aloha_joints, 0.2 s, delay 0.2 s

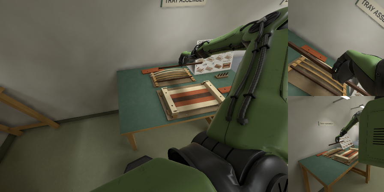R joints -50 127 72 8 135, 602 -545 199, 17 -3 -99, 97 -19 17, 4, tips 15 39 124, 24 57 125, 6 57 125, -10 38 59. Torso joints 735. Base. Head -23 52. Camera 120 -30 624, 57 -24 -78, -39 -92 0
[-0.868, 2.213, 1.255, 0.146, 2.352, 0.04, 0.015, 0.039, 0.124, 0.024, 0.057, 0.125, 0.006, 0.057, 0.125, -0.010, 0.038, 0.059, 0.735, 0.000, 0.000, 0.000, -0.399, 0.899]

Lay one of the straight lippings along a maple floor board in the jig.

[-0.877, 2.198, 1.262, 0.137, 2.334, 0.00, 0.016, 0.050, 0.120, 0.023, 0.051, 0.123, 0.005, 0.052, 0.122, -0.010, 0.038, 0.058, 0.735, 0.000, 0.000, 0.000, -0.399, 0.899]
